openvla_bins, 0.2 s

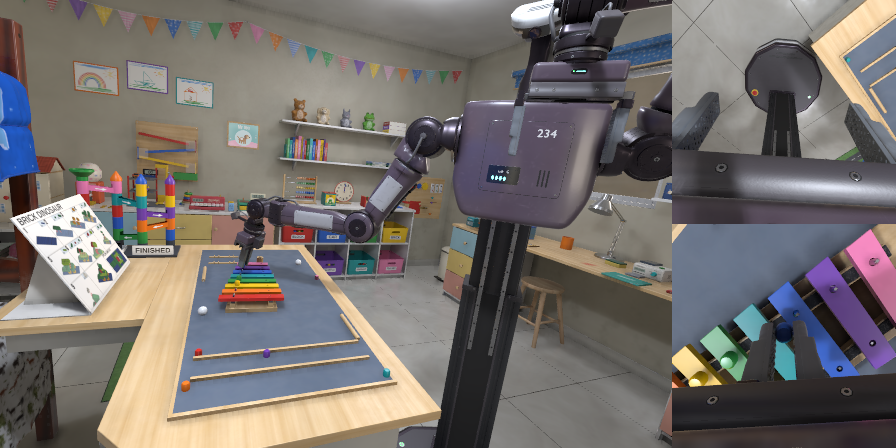R -325 136 1149, -34 90 27, 34 -15 93, 15. L 335 -110 493, -9 97 20, -90 -17 41, 110. Base. Camera 484, 10 -97 -20

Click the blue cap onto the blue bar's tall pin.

123 128 139 127 135 129 1 128 128 128 128 128 128 255 128 128 128
